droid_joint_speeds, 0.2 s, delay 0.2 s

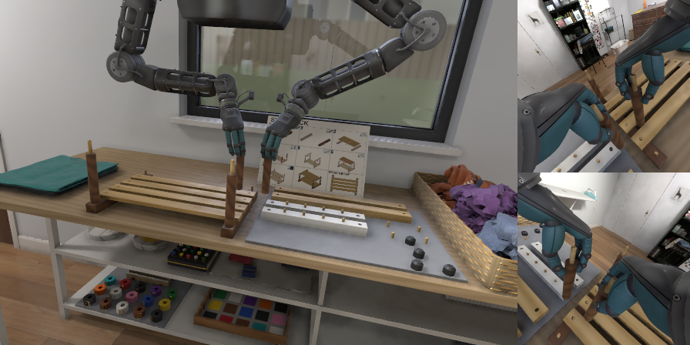R joints -3 27 -95 114 -41 -70 89, 75 68 192, -6 21 -98, 95 30 1, 19, tips 15 29 124, 21 63 125, 4 63 125, -12 57 121. L joints -5 68 -94 129 -56 -51 110, 75 159 193, -5 -21 -98, -96 30 -1, 19, tips 15 -29 125, 22 -62 126, 4 -62 125, -12 -56 122. Torso joints 710. Base. Camera 986 313 426, -93 -19 -31, -22 97 8

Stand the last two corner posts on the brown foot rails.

[0.00, 0.00, 0.00, 0.00, 0.00, 0.00, 0.00, 0.96, 0.000, 0.000, 0.000, 0.000, 0.000, 0.000, 0.000, 0.000, 0.000, 0.000, 0.000, 0.000, 0.00, 0.00, 0.00, 0.00, 0.00, 0.00, 0.00, 0.96, 0.000, 0.000, 0.000, 0.000, 0.000, 0.000, 0.000, 0.000, 0.000, 0.000, 0.000, 0.000, 0.000, 0.000, -0.083, 0.00]
